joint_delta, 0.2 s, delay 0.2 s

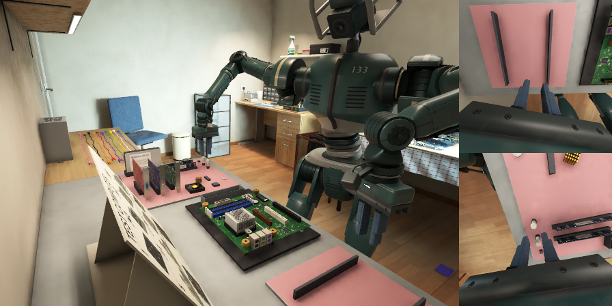R joints 46 114 -82 118 -89 53 -68, 216 -514 78, 0 1 -100, 96 -28 -1, 25. L joints 107 43 -123 98 -80 68 18, 476 228 131, -1 1 -100, -52 -85 0, 24. Torso joints 417. Base. Camera 1000 319 443, -71 -63 -31, -66 75 1

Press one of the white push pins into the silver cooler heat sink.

R495488502508483498526500 L500500500500500500500500
